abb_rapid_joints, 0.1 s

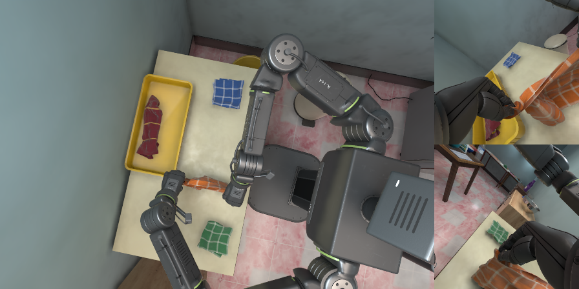R joints 102 25 -102 122 88 -37 11, 352 83 168, 0 9 -100, 3 100 9, 0, tips 12 32 106, 18 43 106, 3 41 106, -10 38 102, -23 39 92. L joints 94 37 -95 84 119 -62 -48, 547 84 167, 0 2 -100, -4 100 2, 0, tips 11 -34 105, 18 -40 105, 3 -40 106, -10 -38 102, -23 -40 92. Torso joints 660. Base. Camera 443 -5 995, 2 -7 -100, -96 -27 0
T_ROB_R: MoveAbsJ [101.8,25.5,-102.3,122.3,87.5,-36.7,11.3], vmax, fine, tool0;
T_ROB_R: g_MoveTo 0.0;
T_ROB_R: Set_thumb [12.3,32.1,105.7];
T_ROB_R: Set_index [18.2,43.0,105.8];
T_ROB_R: Set_middle [2.8,41.2,105.8];
T_ROB_R: Set_ring [-10.2,38.5,102.0];
T_ROB_R: Set_little [-22.8,39.5,91.8];
T_ROB_L: MoveAbsJ [94.5,36.7,-95.3,84.1,119.3,-61.6,-47.7], vmax, fine, tool0;
T_ROB_L: g_MoveTo 0.0;
T_ROB_L: Set_thumb [11.3,-33.6,104.7];
T_ROB_L: Set_index [17.9,-40.0,104.8];
T_ROB_L: Set_middle [3.3,-40.0,106.2];
T_ROB_L: Set_ring [-10.4,-38.1,102.3];
T_ROB_L: Set_little [-22.7,-40.0,92.2];
Set_torso [659.6];
Set_base [0.0,0.0,0.0];

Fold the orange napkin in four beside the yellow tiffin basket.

T_ROB_R: MoveAbsJ [99.0,30.0,-104.1,124.7,84.4,-33.9,9.4], vmax, fine, tool0;
T_ROB_R: g_MoveTo 0.2;
T_ROB_R: Set_thumb [16.2,66.2,88.5];
T_ROB_R: Set_index [16.0,24.0,96.7];
T_ROB_R: Set_middle [4.1,32.0,100.8];
T_ROB_R: Set_ring [-10.2,38.9,102.2];
T_ROB_R: Set_little [-23.2,40.2,91.8];
T_ROB_L: MoveAbsJ [93.4,33.9,-96.5,83.5,117.3,-59.4,-46.0], vmax, fine, tool0;
T_ROB_L: g_MoveTo 0.3;
T_ROB_L: Set_thumb [16.7,-64.2,88.3];
T_ROB_L: Set_index [15.4,-23.5,96.5];
T_ROB_L: Set_middle [4.1,-30.3,100.7];
T_ROB_L: Set_little [-22.6,-39.9,92.2];
Set_base [0.2,-0.2,0.0];
